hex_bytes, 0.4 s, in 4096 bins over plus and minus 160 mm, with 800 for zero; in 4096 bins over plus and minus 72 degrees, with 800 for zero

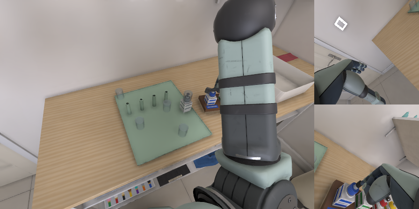R 278 466 517, -1 94 33, 22 -32 92, 0, tips 18 37 68, 14 41 105, 5 37 63, -9 34 56. L -494 397 85, 0 100 0, 54 0 -84, 81, tips 13 10 103, 18 -89 104, 3 -89 105, -11 -90 102. Base. Head -33 48. Camera 599, 0 75 66, 100 0 0

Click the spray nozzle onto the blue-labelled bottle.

8018377BE800800800FFF80080080080080080080080080080080080080E7FB7FE800800800000800800800800800800800800800800800800800800800800800
